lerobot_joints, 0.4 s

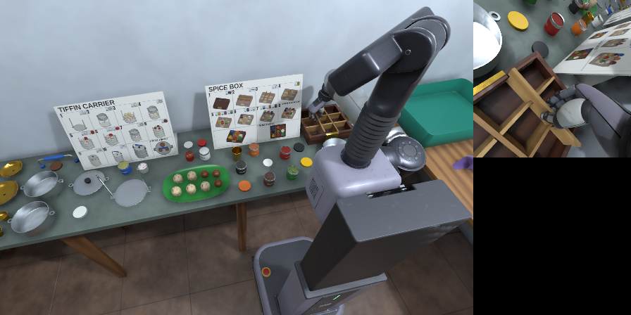R joints 105 -14 -38 67 -113 64 48, 557 -206 67, 2 -36 -93, 2 93 -36, 1, tips 14 33 105, 21 47 105, 5 47 105, -8 36 47. Torso joints 755. Base. Camera -264 340 916, 62 -11 -78, -20 -98 -2
{"j1.pos": 105.3, "j2.pos": -13.6, "j3.pos": -38.0, "j4.pos": 67.4, "j5.pos": -112.7, "j6.pos": 63.8, "j7.pos": 48.2, "grip.pos": 1, "thumb_x.pos": 13.5, "thumb_y.pos": 33.0, "thumb_z.pos": 104.5, "index_x.pos": 20.6, "index_y.pos": 46.9, "index_z.pos": 105.4, "middle_x.pos": 5.5, "middle_y.pos": 46.7, "middle_z.pos": 104.7, "ring_x.pos": -8.4, "ring_y.pos": 35.7, "ring_z.pos": 46.5, "t1.pos": 754.8, "forward.pos": 0.0, "left.pos": 0.0, "turn_left.pos": 0.0}

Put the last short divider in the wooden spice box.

{"j1.pos": 103.8, "j2.pos": -11.5, "j3.pos": -36.9, "j4.pos": 65.6, "j5.pos": -111.9, "j6.pos": 64.9, "j7.pos": 47.1, "grip.pos": 0, "thumb_x.pos": 15.7, "thumb_y.pos": 46.2, "thumb_z.pos": 99.6, "index_x.pos": 18.9, "index_y.pos": 39.9, "index_z.pos": 102.8, "middle_x.pos": 5.0, "middle_y.pos": 40.4, "middle_z.pos": 101.8, "ring_x.pos": -8.4, "ring_y.pos": 35.8, "ring_z.pos": 46.4, "t1.pos": 754.8, "forward.pos": -0.1, "left.pos": 0.0, "turn_left.pos": 0.0}
